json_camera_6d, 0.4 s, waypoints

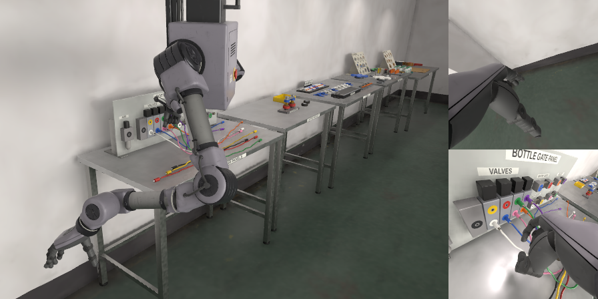R -311 -121 1966, -34 88 32, 20 -27 94, 11, tips 15 28 108, 22 64 110, 5 44 74, -11 40 66, -27 37 60. L -434 325 1079, -2 93 36, 99 7 -12, 96, tips 15 12 123, 26 -105 124, 5 -106 125, -16 -106 122, -40 -102 103. Base. Camera 764, 2 -93 -36
{"right": {"position": [-0.311, -0.121, 1.966], "rotation": [-0.919, -0.385, 0.082, 0.197, -0.270, 0.943], "gripper": 0.011, "thumb": [0.015, 0.028, 0.108], "index": [0.022, 0.064, 0.110], "middle": [0.005, 0.044, 0.074], "ring": [-0.011, 0.040, 0.066], "little": [-0.027, 0.037, 0.060]}, "left": {"position": [-0.434, 0.325, 1.079], "rotation": [0.141, -0.351, 0.926, 0.990, 0.074, -0.123], "gripper": 0.096, "thumb": [0.015, 0.012, 0.123], "index": [0.026, -0.105, 0.124], "middle": [0.005, -0.106, 0.125], "ring": [-0.016, -0.106, 0.122], "little": [-0.040, -0.102, 0.103]}, "base": [0.000, 0.000, 0.000]}

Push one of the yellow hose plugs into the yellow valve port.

{"right": {"position": [-0.290, -0.052, 1.889], "rotation": [-0.920, -0.222, -0.324, -0.267, -0.249, 0.931], "gripper": 0.011, "thumb": [0.015, 0.027, 0.109], "index": [0.022, 0.064, 0.109], "middle": [0.005, 0.043, 0.074], "ring": [-0.012, 0.040, 0.066], "little": [-0.027, 0.037, 0.060]}, "left": {"position": [-0.434, 0.325, 1.079], "rotation": [0.141, -0.351, 0.926, 0.990, 0.074, -0.123], "gripper": 0.096, "thumb": [0.015, 0.012, 0.123], "index": [0.026, -0.105, 0.124], "middle": [0.005, -0.106, 0.125], "ring": [-0.016, -0.106, 0.122], "little": [-0.040, -0.102, 0.103]}, "base": [0.000, 0.000, 0.000]}
